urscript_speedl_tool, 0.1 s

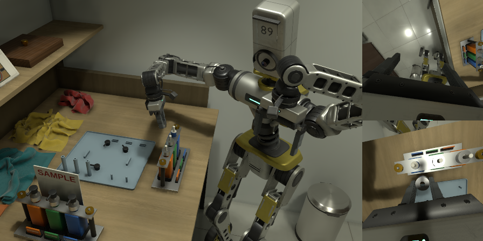R -53 777 1153, 23 97 -4, -14 -1 -99, 33. L 277 533 723, 0 100 0, -67 0 74, 110. Base. Camera 977, 2 55 83, 100 -4 0

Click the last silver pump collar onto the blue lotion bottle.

speedl(in_tool([0.083, -0.033, -0.023, 0.11, 0.05, -0.65]), a=5) # right
rq_move(196) # right
speedl(in_tool([0.000, 0.000, 0.000, 0.00, 0.00, 0.00]), a=5) # left
rq_move(0) # left
set_base([0.000, 0.000, 0.00])
